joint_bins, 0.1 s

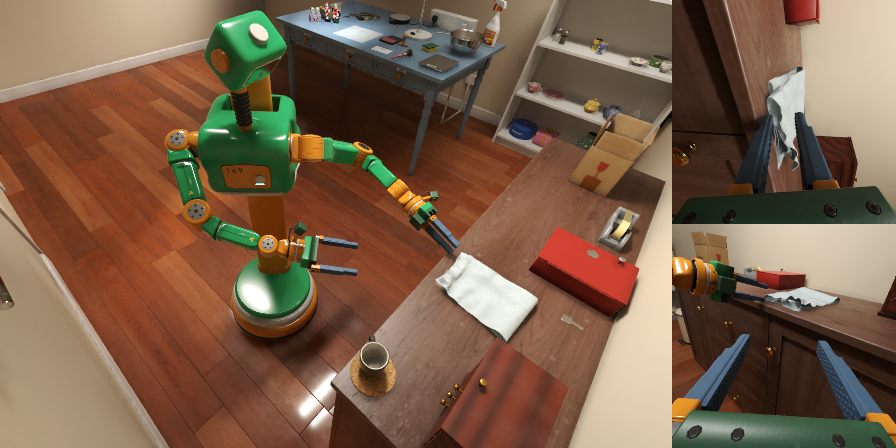R joints 65 -13 -94 60 1 10 -115, 349 302 830, 9 99 -11, 100 -9 0, 80. L joints 127 137 -122 105 -154 20 128, 308 587 831, 77 59 -25, 20 15 97, 25. Torso joints 632. Camera 908 200 1554, -69 6 -72, 4 100 5

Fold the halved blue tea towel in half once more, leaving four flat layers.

128 128 128 128 128 128 128 255 130 125 128 127 129 133 129 79 128
